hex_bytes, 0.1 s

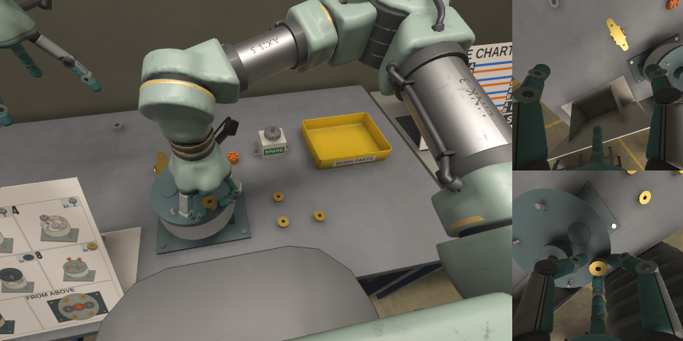R -86 405 242, 0 100 0, 51 0 -86, 34, tips 0 -25 146, 21 13 146, -22 13 146. L -378 267 391, 0 100 0, 98 0 18, 142, tips 0 82 147, 71 -41 147, -71 -41 147. Camera 575, 0 79 61, 100 0 0

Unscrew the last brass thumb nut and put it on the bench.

800800800800804AA3C20800800800800800800800800800800800800800800800000800800800800800800800800800
